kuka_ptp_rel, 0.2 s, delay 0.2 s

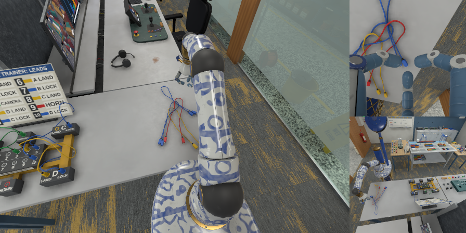R joints 7 53 -3 61 3 66 89, 655 -87 955, 0 1 -100, -15 -99 -1, 23, tips 0 -19 133, 17 10 133, -17 10 133. Torso joints 570. Base. Camera 10 134 1585, 57 -13 -81, -23 -97 0

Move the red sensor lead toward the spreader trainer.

PTP_REL {A1 -0.29, A2 3.48, A3 0.03, A4 0.37, A5 0.19, A6 -3.66, A7 -0.34}
GRIP(23.3)
